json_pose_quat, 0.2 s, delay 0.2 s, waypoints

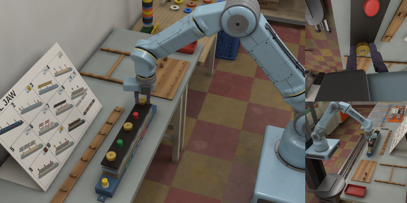R 603 25 110, 0 0 -100, 95 30 0, 28. Base. Camera 238 988 1003, 25 -71 -66, -94 -33 0
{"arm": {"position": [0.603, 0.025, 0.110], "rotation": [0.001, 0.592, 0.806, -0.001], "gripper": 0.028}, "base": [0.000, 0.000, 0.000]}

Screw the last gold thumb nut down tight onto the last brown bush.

{"arm": {"position": [0.605, 0.037, 0.110], "rotation": [0.000, 0.866, 0.500, -0.002], "gripper": 0.017}}
